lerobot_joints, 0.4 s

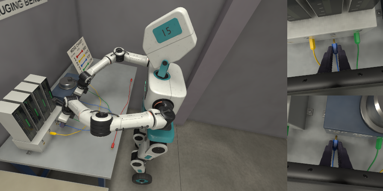R joints 92 11 -106 69 -101 68 -114, 620 -55 59, 33 -3 -94, -6 -100 1, 16. L joints 101 26 -120 78 -91 54 -129, 630 167 59, 34 -2 -94, -5 -100 0, 16. Torso joints 381. Base. Camera 239 716 946, -9 -72 -69, -98 -4 18
{"right_j1.pos": 91.9, "right_j2.pos": 10.8, "right_j3.pos": -105.6, "right_j4.pos": 68.6, "right_j5.pos": -101.0, "right_j6.pos": 68.2, "right_j7.pos": -114.2, "right_grip.pos": 12, "left_j1.pos": 100.8, "left_j2.pos": 25.8, "left_j3.pos": -119.8, "left_j4.pos": 77.5, "left_j5.pos": -90.8, "left_j6.pos": 54.4, "left_j7.pos": -128.8, "left_grip.pos": 12, "t1.pos": 380.9, "forward.pos": 0.0, "left.pos": 0.0, "turn_left.pos": 0.0}

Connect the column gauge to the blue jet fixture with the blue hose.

{"right_j1.pos": 91.4, "right_j2.pos": 9.5, "right_j3.pos": -105.1, "right_j4.pos": 64.6, "right_j5.pos": -100.2, "right_j6.pos": 68.2, "right_j7.pos": -117.0, "right_grip.pos": 0, "left_j1.pos": 99.7, "left_j2.pos": 24.3, "left_j3.pos": -119.0, "left_j4.pos": 73.7, "left_j5.pos": -89.6, "left_j6.pos": 54.7, "left_j7.pos": -131.3, "left_grip.pos": 0, "t1.pos": 380.9, "forward.pos": -0.1, "left.pos": 0.0, "turn_left.pos": 0.0}
